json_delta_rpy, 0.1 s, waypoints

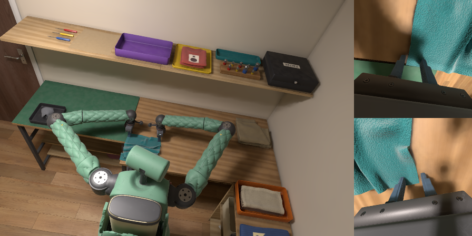R 646 -12 16, -6 -1 -100, 98 19 -7, 38. L 636 225 17, -6 0 -100, -100 3 6, 37. Base. Camera -525 -83 1547, 68 -2 -73, 12 -98 15

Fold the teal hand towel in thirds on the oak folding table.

{"right": {"position": {"x": 0.0, "y": 0.0, "z": -4.0}, "rotation": {"roll": 0.0, "pitch": -0.1, "yaw": 0.0}}, "left": {"position": {"x": 0.0, "y": 0.0, "z": -4.0}}, "base": {"forward": 0.2, "left": 0.7, "turn_left": -0.1}}
